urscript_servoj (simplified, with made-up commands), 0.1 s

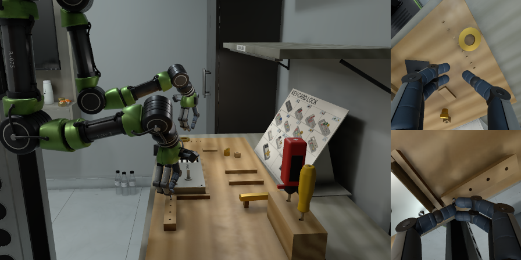R joints 9 -10 115 33 -93 111, 410 -226 53, -4 -9 -99, -42 -90 10, 0, tips 0 -8 129, 12 8 131, -12 4 129. L joints 7 -1 112 -26 -80 -140, 489 317 96, 0 1 -100, 66 75 0, 21, tips 0 20 145, 12 -19 146, -12 -19 146. Torso joints 719. Base. Camera 439 -1056 465, 5 96 -27, 100 -5 0
right: servoj([0.1537, -0.1778, 1.9994, 0.5689, -1.6207, 1.9449])
right: rq_move(255)
right: set_thumb([0.000, -0.008, 0.129])
right: set_index([0.012, 0.008, 0.131])
right: set_middle([-0.012, 0.004, 0.129])
left: servoj([0.1151, -0.0233, 1.9519, -0.4614, -1.3903, -2.4453])
left: rq_move(212)
left: set_thumb([0.000, 0.020, 0.145])
left: set_index([0.012, -0.019, 0.146])
left: set_middle([-0.012, -0.019, 0.146])
set_torso([0.719])
set_base([0.000, 0.000, 0.0000])

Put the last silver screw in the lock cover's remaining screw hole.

right: servoj([0.1537, -0.1769, 2.0028, 0.5691, -1.6250, 1.9475])
right: rq_move(254)
right: set_thumb([0.000, -0.006, 0.128])
right: set_index([0.012, 0.003, 0.129])
left: set_thumb([0.000, 0.020, 0.146])
left: set_index([0.012, -0.019, 0.147])
left: set_middle([-0.012, -0.019, 0.147])
set_base([0.000, 0.000, 0.0006])
